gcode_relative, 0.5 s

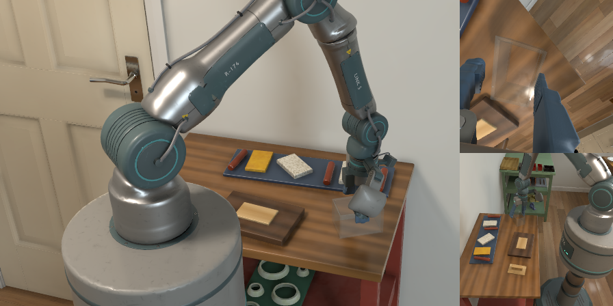R 328 -410 60, 0 0 -100, -96 -27 0, 82. Camera -1108 -351 1165, 83 14 -54, 12 -99 -7

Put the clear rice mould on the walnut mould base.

G91 G1 X0.8 Y5.7 Z15.3 A0.1 B0.1 C-0.3 S68.0
